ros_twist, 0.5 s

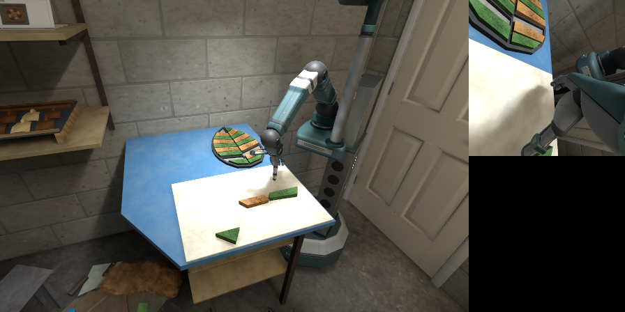R 95 451 57, -27 2 -96, 28 -96 -10, 96, tips 15 -26 115, 21 120 115, 4 120 116. Base. Camera -258 1287 711, 49 -68 -54, -80 -60 2

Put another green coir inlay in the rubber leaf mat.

twist: {linear: {x: -0.043, y: 0.157, z: 0.032}, angular: {x: 0.51, y: 0.47, z: 1.06}}
gripper: {position: 0.095}
thumb: {thumb_x: -0.001, thumb_y: 0.021, thumb_z: 0.011}
index: {index_x: 0.000, index_y: -0.034, index_z: 0.012}
middle: {middle_x: 0.000, middle_y: -0.036, middle_z: 0.011}
cmd_vel: {linear: {x: 0.000, y: 0.000}, angular: {z: 0.000}}
